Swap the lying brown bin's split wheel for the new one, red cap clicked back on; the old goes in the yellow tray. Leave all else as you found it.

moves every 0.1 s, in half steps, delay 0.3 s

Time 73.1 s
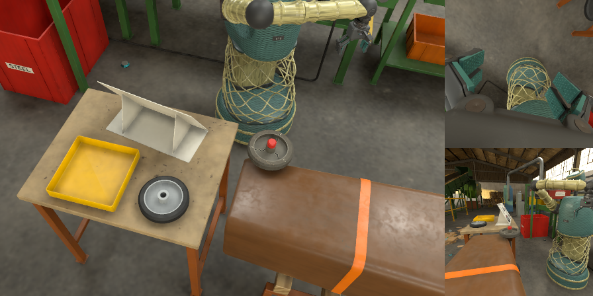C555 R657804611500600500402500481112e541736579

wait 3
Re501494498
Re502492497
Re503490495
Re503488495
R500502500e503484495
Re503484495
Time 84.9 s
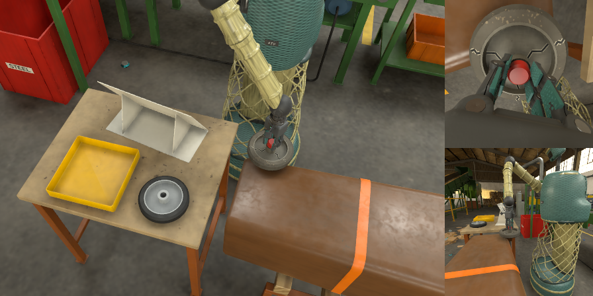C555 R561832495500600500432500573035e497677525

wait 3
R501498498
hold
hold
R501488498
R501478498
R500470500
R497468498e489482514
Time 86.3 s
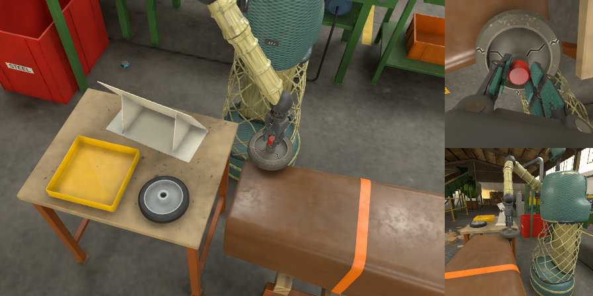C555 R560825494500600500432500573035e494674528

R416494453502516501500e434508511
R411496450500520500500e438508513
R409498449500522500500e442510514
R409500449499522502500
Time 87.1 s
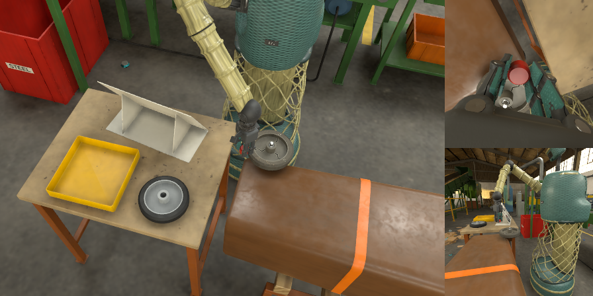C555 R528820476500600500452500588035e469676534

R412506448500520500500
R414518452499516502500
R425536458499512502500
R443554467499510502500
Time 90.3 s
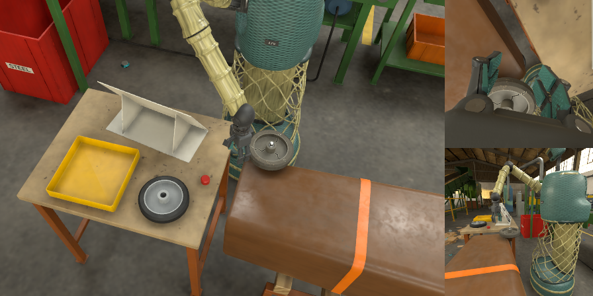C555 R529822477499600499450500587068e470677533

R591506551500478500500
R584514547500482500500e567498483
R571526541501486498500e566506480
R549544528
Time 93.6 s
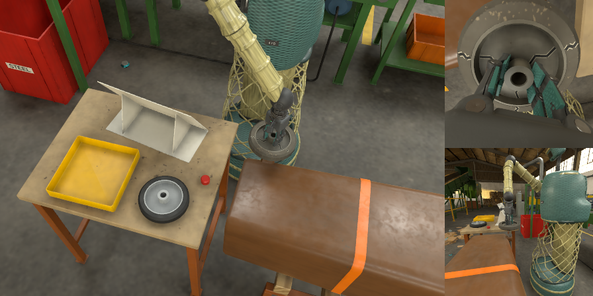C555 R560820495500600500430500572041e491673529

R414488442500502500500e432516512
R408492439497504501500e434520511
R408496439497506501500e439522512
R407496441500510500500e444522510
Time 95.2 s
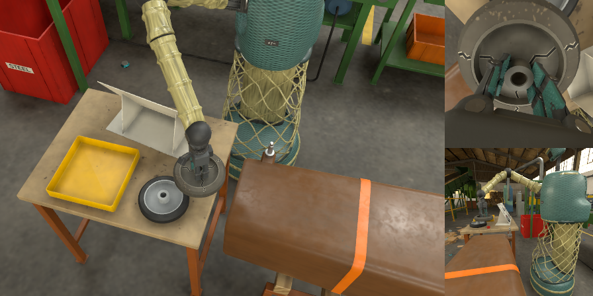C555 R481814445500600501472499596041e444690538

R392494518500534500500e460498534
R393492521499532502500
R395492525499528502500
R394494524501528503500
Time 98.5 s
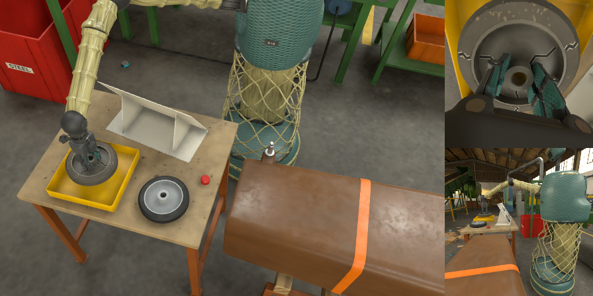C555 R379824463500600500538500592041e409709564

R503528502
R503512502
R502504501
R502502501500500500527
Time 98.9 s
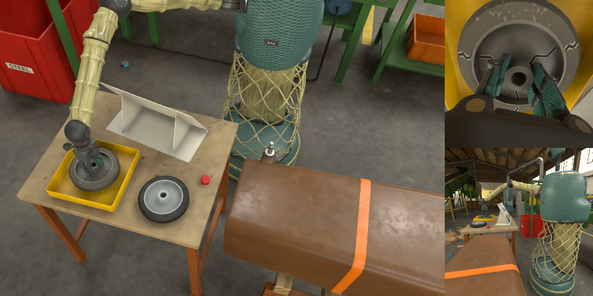C555 R379836463501600500538500592041e409716561

hold
hold
hold
hold
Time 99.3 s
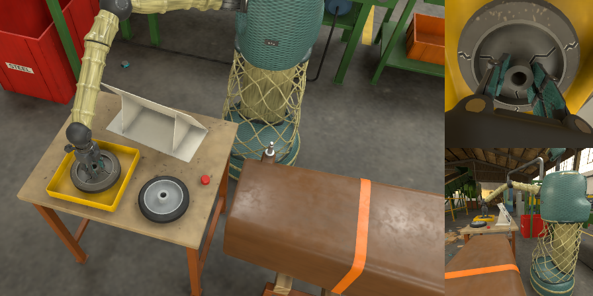C555 R379839463501600500538500592042e409717560

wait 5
R499500502
hold
hold
hold
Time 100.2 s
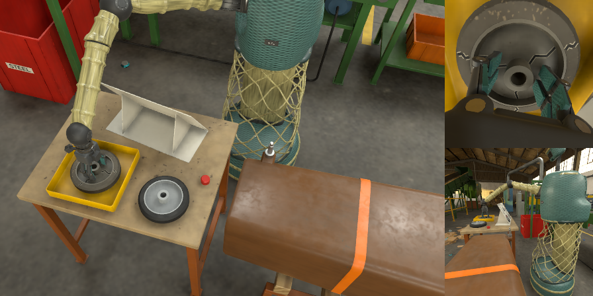C555 R379839463500600500538500592068e409717560

R502472501
R504446500
R512430496
R527430491502498501500
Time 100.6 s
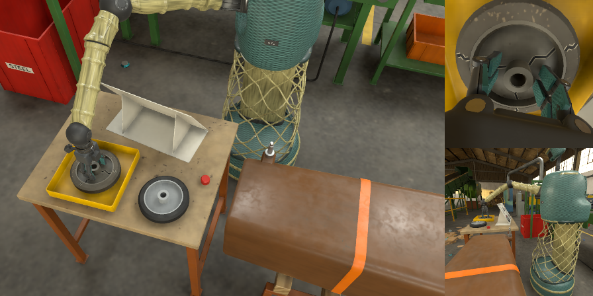C555 R379840463501600500538500592068e409718560

R556442478502492501500e521458492
R581460468500486500500e531460479
R597478461500482500500
R605488459500480500500
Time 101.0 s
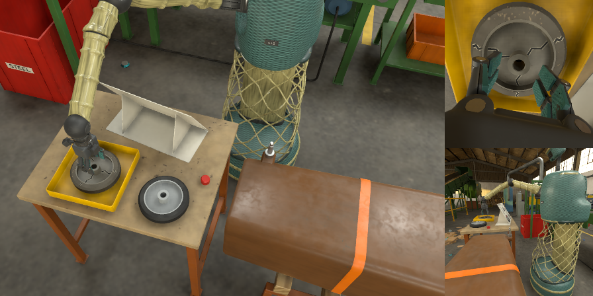C555 R381827462500600500538500593068e409710563

R605498459500478500500
R605500459501476498500e540492459
R608498458501476498500
R608498458500478500500
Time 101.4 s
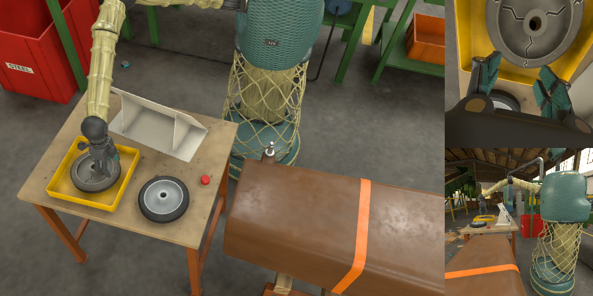C555 R404821453500600500524500597068e418703555

R605500459500480500500
R602502460498482499500e546498456
R600506460498486499500e549500455
R593510463500490500500e547506458
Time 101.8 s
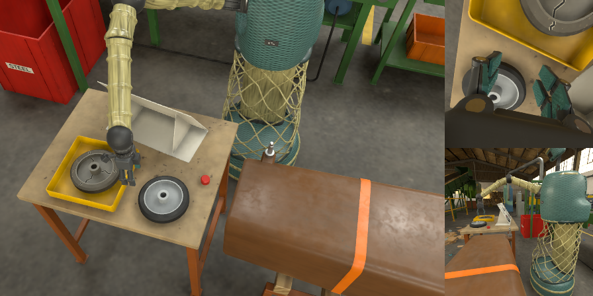C555 R427821444499600500506500600068e427702546

R571518473e536512464
R545524483e523514474
R521518492e510510487
Re502504497
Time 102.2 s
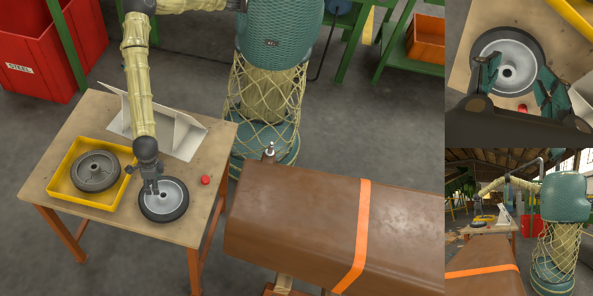C555 R445822436500600500497500600068e435703538

hold
hold
R500524496
R501548491
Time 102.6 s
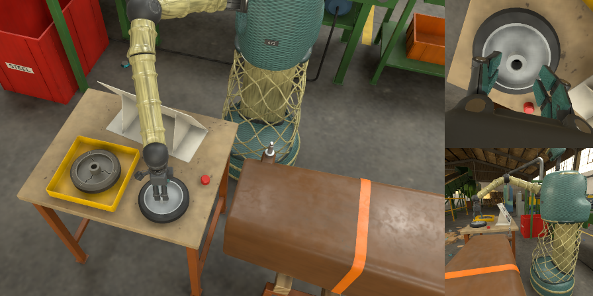C555 R451826434500600500497500600068e439705534

R501556494
R499548497e506526487
R501536503e504520490
R502526501e501516494
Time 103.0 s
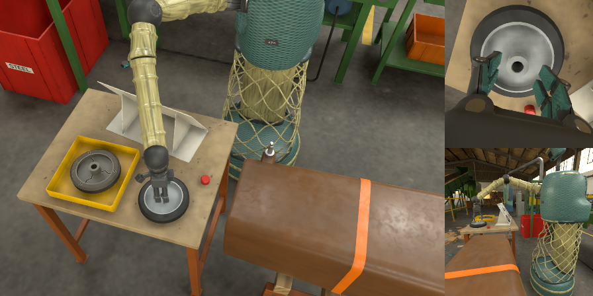C555 R451831433500600501497499600068e439709533

R501514498e499510497
R500504500e500502500
Re499498502
R502498501498500499460
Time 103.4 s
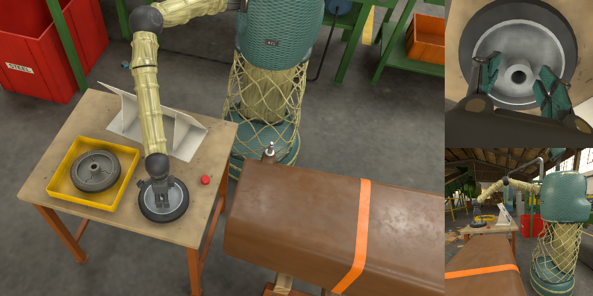C555 R451839432500600500497500600068e440714530

R502498501500500500460
R500500500500500500460
R501498498500500500460
R500500500500500500490
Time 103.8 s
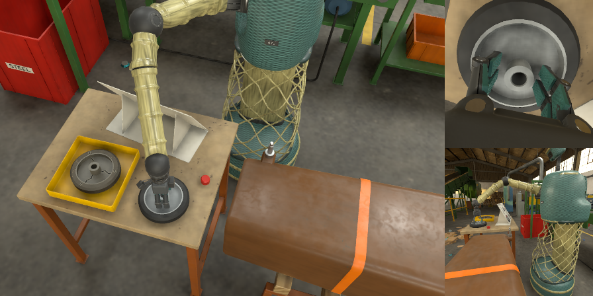C555 R451840432500600500497500600068e439714530

R500500500500500500490
R500500500500500500490
hold
hold
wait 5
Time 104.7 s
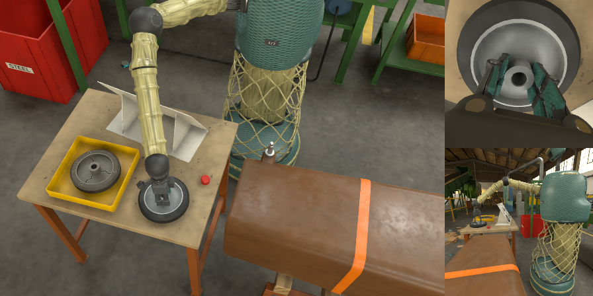C555 R451840432500600500497500600042e439714530

hold
R500478500
R500454500e501470510
R503422499e501452517
R512400503e501444522
R532400513500498500500e506434525
R553416521500494500500
R576442533500490500500
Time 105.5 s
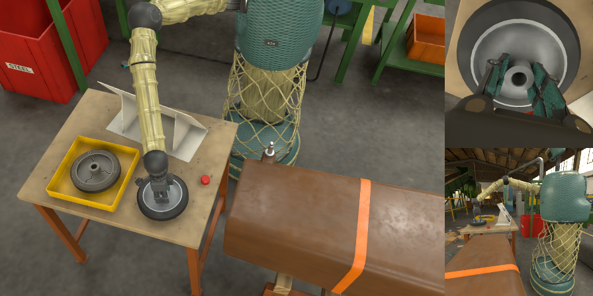C555 R451830433500600500497500600042e439706534

R592462538500488500500
R600478543502484501500e528460503
R605488543502480501500e532466498
R602494544501476498500e533470497
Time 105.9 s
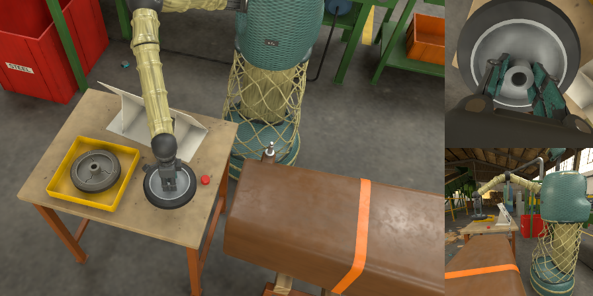C555 R464815438500600500491500600042e442693538

R600496547501474498500
R599494554500472500500
R594494560500472500500
R592494561501472498500e528474501
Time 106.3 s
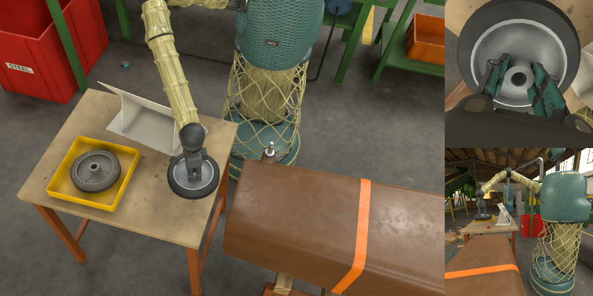C555 R483814446500600500478500598042e448688538

R592494561501470498500e532476498
R592494561501472498500e534480495
R593494562501474498500e539478494
R593494559500476500500
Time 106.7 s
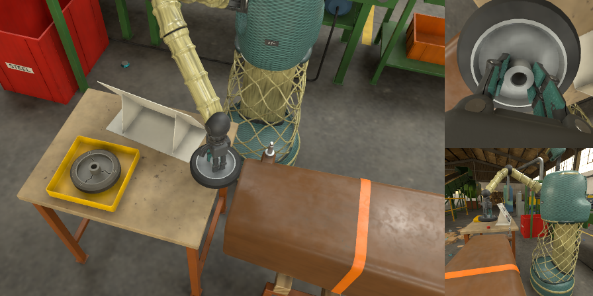C555 R507814460500600500455500589042e456680538

R592494561500478500500
R592494561501482498500
R592494561501486498500e556480492
R592498561500490500500e569478491
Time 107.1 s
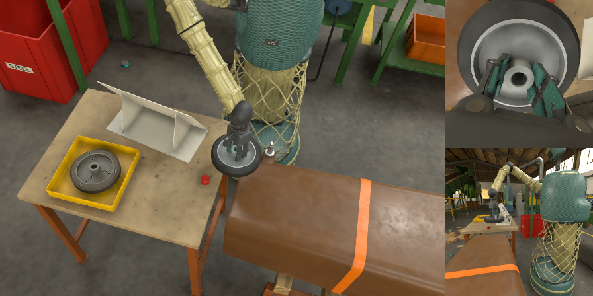C555 R524813471500600500440500580042e463676536

R593500559500494500500e572482490
R584508554502496501500e571488487
R568516546e568496485
R544524532e552506485
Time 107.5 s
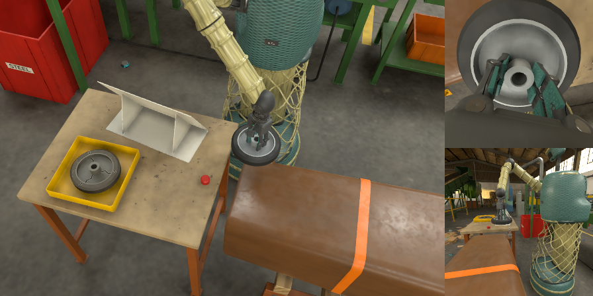C555 R545814484500600499432500573042e476672534

R527526517e533510485
R512516507e515510491
Re504502498
hold
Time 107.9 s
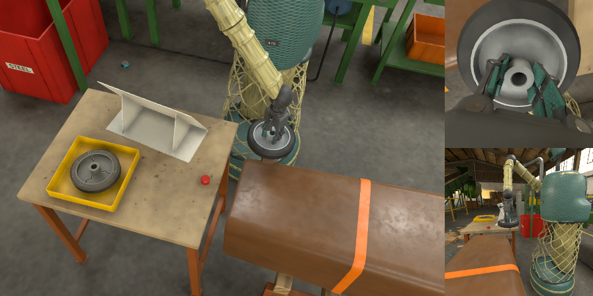C555 R560818494499600500430499572042e490670531

hold
R499506502
R499516502
R499518502
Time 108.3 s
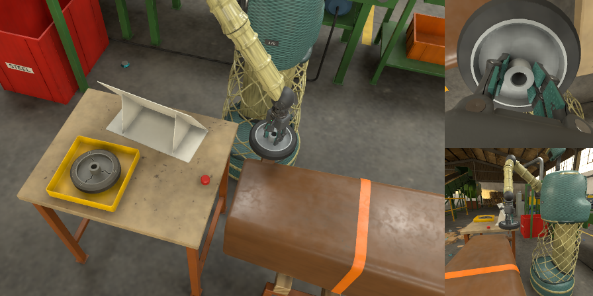C555 R561821495500600500430500572042e492671530

R500516500
R500518500
R500520500
R500526500e518514490
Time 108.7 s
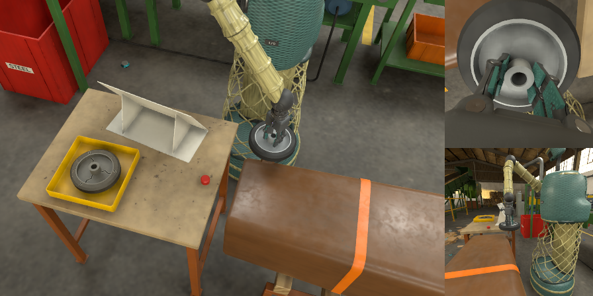C555 R561824495500600500430499572042e494673528

R500534500e527518486
R502538501
R500536500
R499530502
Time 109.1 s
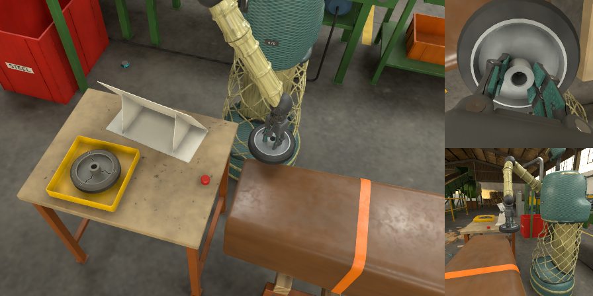C555 R561830495500600501430499572042e496676526

R499522502
R500510500
R500508500500500500526
hold
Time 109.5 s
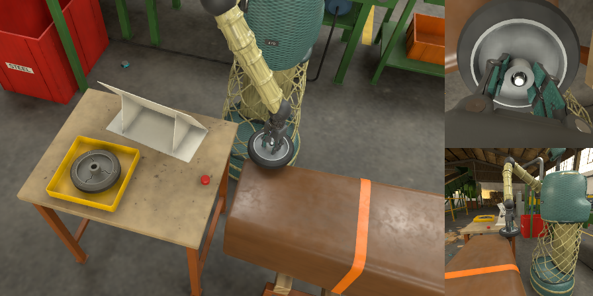C555 R561839495500600500430500572042e501681522

hold
hold
hold
hold
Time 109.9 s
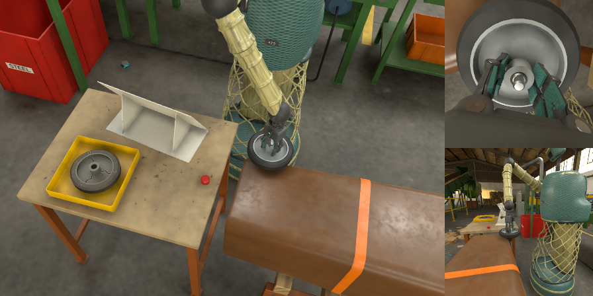C555 R561841495500600500430500572054e501683521

hold
R500476500e493482512
R500450500e479466522
R497430501e465460530
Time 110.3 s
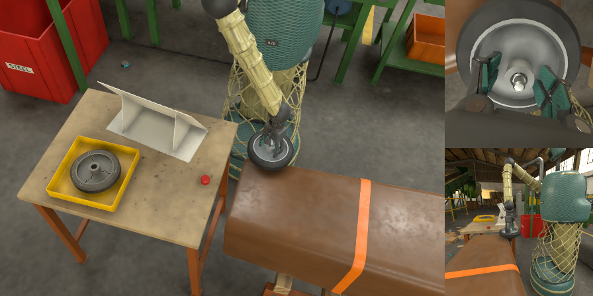C555 R561841495500600500430500572068e501683521

R490428496e455462531
R471440482500504500500e443474528
R447458468500508500500e434488523
R426476457501512498500e427498519
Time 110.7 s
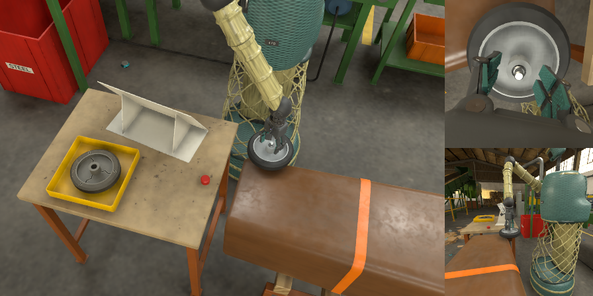C555 R561832495500600500430500572068e498677525

R411486450500518500500
R404494446500524500500
R404498446500526500500
R404500446502528501500e446514511
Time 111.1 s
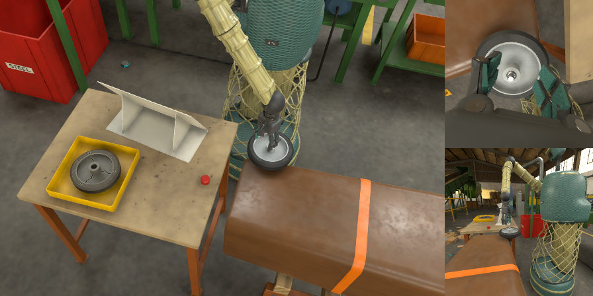C555 R550822489500600500434500575068e484673531

R404502446499528502500
R409500446499528502500
R406500447499528502500
R404504446499524502500e458520507
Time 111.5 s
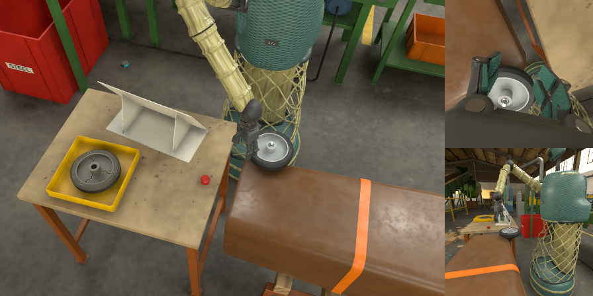C555 R529821477501600501450500587068e469676534

R406510447499520502500e462524505
R417520451499514502500e464532497
R426534459500510500500e470540491
R451542472e485536486
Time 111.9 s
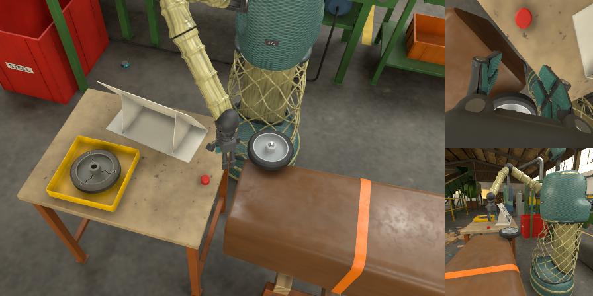C555 R508821466500600500468500595068e458681536

R476544485e496530483
R493526496e502516489
R502508501499500502500e502504497
hold
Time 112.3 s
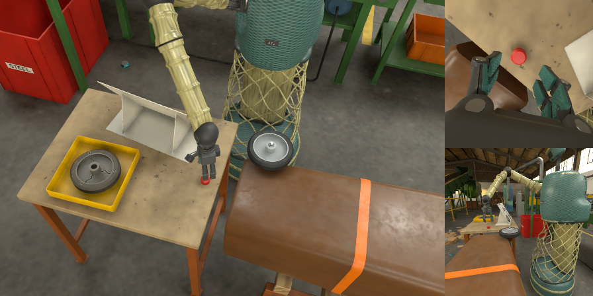C555 R492828457501600501476499597068e451689534

hold
R500524500
R500546500
R500552500
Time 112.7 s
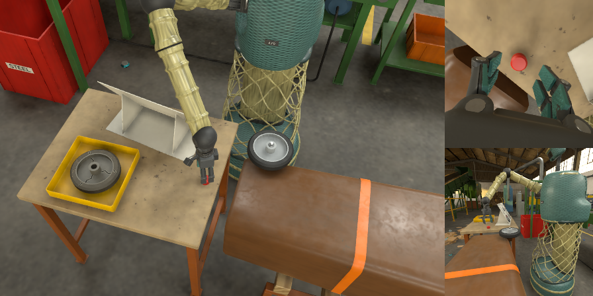C555 R491831456500600500476500597068e451691533

R501544498
R500534500
R502526501e510514487
R502514501
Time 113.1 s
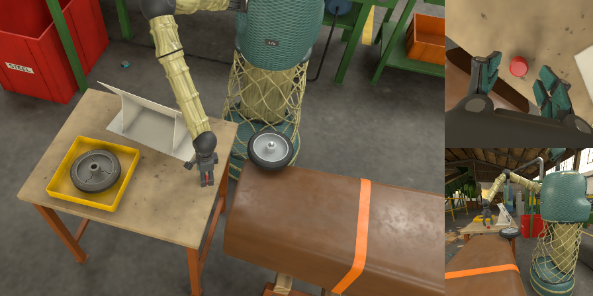C555 R491839456500600501476499597068e452696530

hold
hold
R500500500500500500460
R500500500500500500460
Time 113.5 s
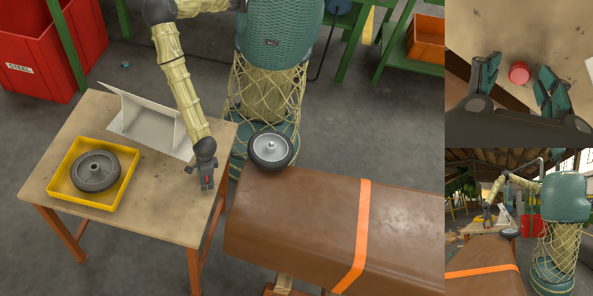C555 R491845456500600500476500597068e453699528

R500500500500500500460
R500498500500500500460
R502500501500500500490
R502500501500500500490
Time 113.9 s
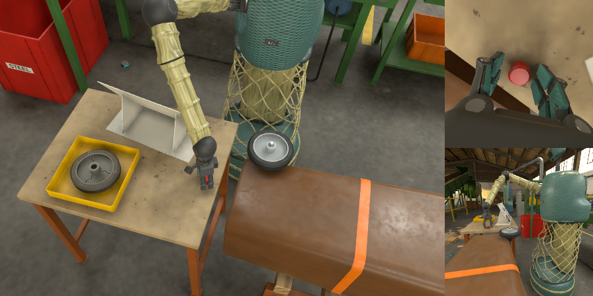C555 R491845456500600500476500597050e453699528

R500500500500500500490
hold
hold
hold
hold
